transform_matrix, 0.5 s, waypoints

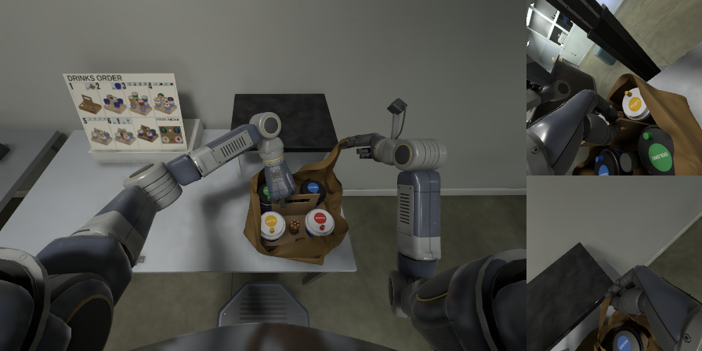R 538 -256 294, 44 66 -61, 61 -72 -34, 0, tips 17 43 125, 24 51 126, 6 44 124, -10 43 56, -22 42 51. L 397 -52 194, 3 -22 -97, 99 14 0, 0, tips 12 -38 124, 24 -50 125, 6 -51 125, -10 -43 56, -22 -42 51. Base. Head 0 56. Camera 105 -1 763, 56 0 -83, 0 -100 0
right matrix: 0.659 0.607 0.444 0.538 0.218 -0.719 0.659 -0.256 0.720 -0.338 -0.606 0.294; gripper: 0.000; thumb: 0.017 0.043 0.125; index: 0.024 0.051 0.126; middle: 0.006 0.044 0.124; ring: -0.010 0.043 0.056; little: -0.022 0.042 0.051
left matrix: -0.138 0.990 0.034 0.397 0.965 0.142 -0.221 -0.052 -0.223 0.002 -0.975 0.194; gripper: 0.000; thumb: 0.012 -0.038 0.124; index: 0.024 -0.050 0.125; middle: 0.006 -0.051 0.125; ring: -0.010 -0.043 0.056; little: -0.022 -0.042 0.051
base: 0.000 0.000 0.000
head: 0.000 0.977

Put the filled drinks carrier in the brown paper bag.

right matrix: 0.660 0.607 0.443 0.538 0.210 -0.715 0.667 -0.257 0.721 -0.347 -0.599 0.288; gripper: 0.019; thumb: 0.015 0.028 0.124; index: 0.024 0.068 0.126; middle: 0.006 0.065 0.126; ring: -0.010 0.040 0.064; little: -0.022 0.040 0.057
left matrix: -0.141 0.989 0.036 0.397 0.967 0.146 -0.211 -0.051 -0.214 0.005 -0.977 0.187; thumb: 0.021 -0.077 0.103; index: 0.018 -0.031 0.115; middle: 0.005 -0.034 0.114; little: -0.021 -0.041 0.052
head: -0.005 0.972
